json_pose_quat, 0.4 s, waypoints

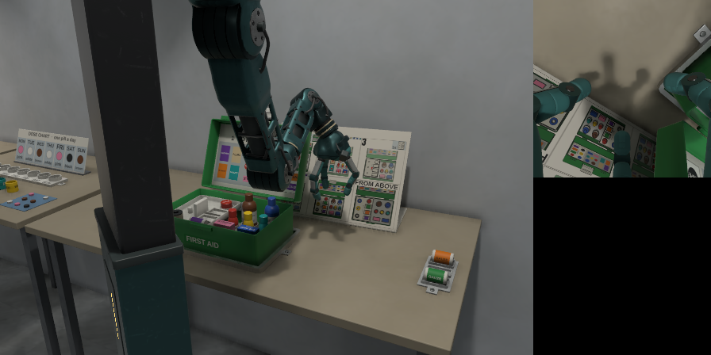R 435 206 950, 0 0 -100, -71 71 0, 76, tips 0 -43 152, 46 27 153, -37 21 153. Base. Camera -227 -761 1391, 41 85 -33, 90 -44 -3
{"arm": {"position": [0.435, 0.206, 0.950], "rotation": [0.000, 0.384, -0.924, -0.001], "gripper": 0.076, "thumb": [0.000, -0.043, 0.152], "index": [0.046, 0.027, 0.153], "middle": [-0.037, 0.021, 0.153]}, "base": [0.000, 0.000, 0.000]}

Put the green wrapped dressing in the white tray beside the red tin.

{"arm": {"position": [0.439, 0.196, 0.947], "rotation": [0.000, 0.363, -0.932, -0.001], "gripper": 0.070, "thumb": [0.000, -0.038, 0.152], "index": [0.042, 0.025, 0.153], "middle": [-0.032, 0.018, 0.153]}}
